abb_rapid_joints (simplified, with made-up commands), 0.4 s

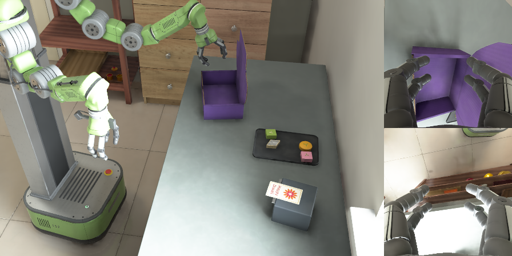R joints 25 1 96 20 106 163 -9, 492 -388 182, 0 0 -100, 0 100 0, 62, tips 18 -39 147, 18 39 147, -18 39 147, -18 -39 147. L joints 8 34 28 63 125 131 -32, 688 311 153, 33 17 -93, 83 42 37, 62, tips 18 39 147, 18 -39 146, -18 -39 146, -18 39 146. Torso joints 679. Base. Camera 1101 -1316 1208, -23 71 -66, 95 30 -1
T_ROB_R: MoveAbsJ [25.0,1.5,96.4,20.1,106.4,163.4,-8.6], v10, fine, tool0;
T_ROB_R: g_MoveTo 61.9;
T_ROB_R: Set_thumb [18.4,-39.3,146.7];
T_ROB_R: Set_index [18.4,38.7,146.8];
T_ROB_R: Set_middle [-18.4,38.7,146.8];
T_ROB_R: Set_ring [-18.4,-38.7,146.8];
T_ROB_L: MoveAbsJ [7.7,33.6,27.9,63.2,125.1,131.1,-31.9], v10, fine, tool0;
T_ROB_L: g_MoveTo 62.3;
T_ROB_L: Set_thumb [18.4,39.1,146.8];
T_ROB_L: Set_index [18.4,-39.2,146.4];
T_ROB_L: Set_middle [-18.4,-39.2,146.4];
T_ROB_L: Set_ring [-18.4,39.2,146.4];
Set_torso [678.9];
Set_base [0.0,0.0,0.0];

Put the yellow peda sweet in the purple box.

T_ROB_R: MoveAbsJ [25.0,1.5,96.5,19.9,106.3,163.4,-8.7], v400, fine, tool0;
T_ROB_R: g_MoveTo 62.2;
T_ROB_R: Set_thumb [18.4,-39.4,146.8];
T_ROB_R: Set_index [18.4,39.0,146.8];
T_ROB_R: Set_middle [-18.4,39.0,146.8];
T_ROB_R: Set_ring [-18.4,-39.0,146.8];
T_ROB_L: Set_thumb [18.4,39.3,146.8];
T_ROB_L: Set_index [18.4,-38.6,146.9];
T_ROB_L: Set_middle [-18.4,-38.6,146.9];
T_ROB_L: Set_ring [-18.4,38.7,146.9];
Set_base [56.4,-68.0,11.5];
